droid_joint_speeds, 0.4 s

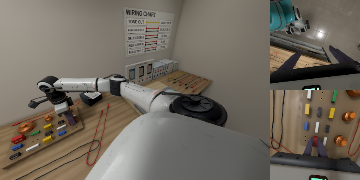R joints 76 27 -72 62 -106 94 -30, 592 -221 893, 0 0 -100, 89 -46 0, 19. L joints 144 77 -101 125 125 -115 55, 271 330 1142, 0 0 -100, 0 100 0, 128. Torso joints 370. Base. Head -64 35. Camera 109 -80 1356, 36 -74 -57, -90 -44 0

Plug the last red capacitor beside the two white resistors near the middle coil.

[0.00, 0.01, 0.00, 0.01, 0.00, 0.00, 0.00, 0.78, 0.00, 0.00, 0.00, 0.01, 0.00, 0.00, 0.00, 0.00, 0.002, 0.000, 0.000, 0.000, 0.00, 0.00]
